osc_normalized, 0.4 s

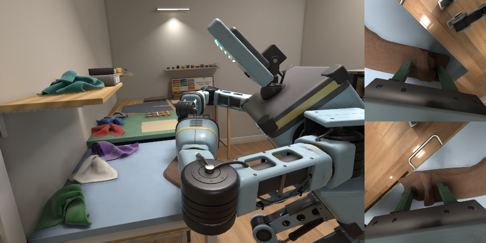R 477 -151 776, 1 0 -100, 17 99 0, 61. L 416 106 776, 1 -1 -100, -70 71 -1, 66. Base. Camera 394 734 1162, 11 -96 -25, -99 -10 -5

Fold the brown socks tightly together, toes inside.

[-0.006, -0.037, -0.006, -0.009, 0.007, 0.001, -0.32, -0.030, 0.021, -0.002, -0.003, -0.003, 0.000, -0.41, 0.000, 0.000, 0.000]
